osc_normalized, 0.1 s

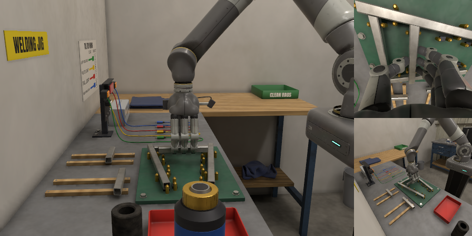R 477 -249 72, 0 5 -100, -1 100 5, 14, tips 0 -20 175, 30 17 178, 0 17 178, -30 17 178. Base. Camera 548 740 417, -5 -97 -25, -100 5 0

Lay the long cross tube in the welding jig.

[-0.002, 0.002, -0.027, 0.000, 0.000, 0.000, 1.00, 0.000, 0.000, 0.000, 0.000, 0.000, 0.000, 0.000, 0.000, 0.000, 0.000, 0.000, 0.000, 0.000, 0.000, 0.000]
